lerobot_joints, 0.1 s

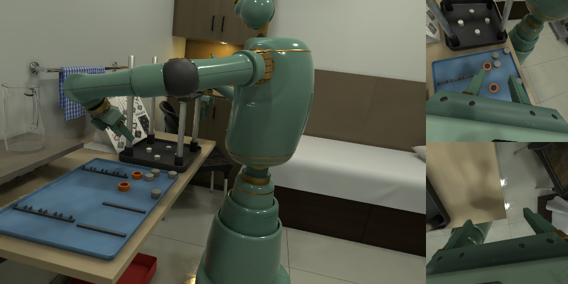R joints 7 45 1 131 160 163 137, 331 -347 899, 0 0 -100, 0 -100 0, 110. L joints 83 63 -89 75 -89 111 -146, 443 354 951, -31 -59 -74, -89 46 0, 51. Torso joints 329. Base. Camera 24 1171 1231, 15 -94 -29, -98 -19 11
{"right_j1.pos": 6.7, "right_j2.pos": 44.9, "right_j3.pos": 1.1, "right_j4.pos": 131.0, "right_j5.pos": 159.8, "right_j6.pos": 163.0, "right_j7.pos": 137.4, "right_grip.pos": 100, "left_j1.pos": 83.5, "left_j2.pos": 63.5, "left_j3.pos": -89.0, "left_j4.pos": 75.3, "left_j5.pos": -88.8, "left_j6.pos": 110.7, "left_j7.pos": -145.7, "left_grip.pos": 46, "t1.pos": 329.5, "forward.pos": 0.0, "left.pos": 0.0, "turn_left.pos": 0.0}

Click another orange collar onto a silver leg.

{"right_j1.pos": 6.7, "right_j2.pos": 44.9, "right_j3.pos": 1.1, "right_j4.pos": 131.0, "right_j5.pos": 159.7, "right_j6.pos": 163.0, "right_j7.pos": 137.4, "right_grip.pos": 100, "left_j1.pos": 76.0, "left_j2.pos": 62.5, "left_j3.pos": -87.9, "left_j4.pos": 71.0, "left_j5.pos": -85.3, "left_j6.pos": 102.6, "left_j7.pos": -145.8, "left_grip.pos": 46, "t1.pos": 329.5, "forward.pos": 0.0, "left.pos": -0.1, "turn_left.pos": 0.0}
